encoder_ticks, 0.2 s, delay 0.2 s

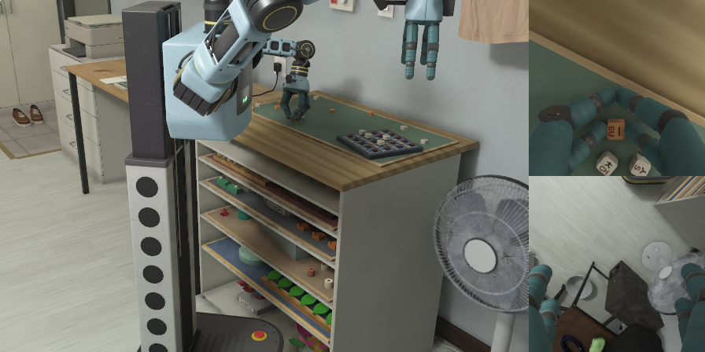R joints 145 31 -127 69 -47 104 118, 492 -239 397, 0 0 -100, 0 100 0, 112, tips 19 -66 131, 19 66 131, -19 66 131, -19 -66 131. L joints 99 125 -108 98 -82 94 136, 176 560 41, -10 -33 -94, -95 31 0, 0, tips 19 5 132, 19 -8 132, -19 -17 132, -19 15 132. Torso joints 644. Base. Camera 377 -1387 636, -14 91 -39, 99 15 1
3700,2399,599,2830,1513,3234,3387,112,19,-66,131,19,66,131,-19,66,131,-19,-66,131,3171,3468,824,3165,1116,3117,3592,0,19,5,132,19,-8,132,-19,-17,132,-19,15,132,644,0,0,2048

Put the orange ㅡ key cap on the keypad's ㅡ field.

3699,2400,598,2834,1513,3230,3387,112,19,-66,131,19,66,131,-19,66,131,-19,-66,131,3171,3362,868,3271,1099,3202,3507,0,19,2,130,19,-4,129,-19,-8,130,-19,8,130,646,0,0,2048
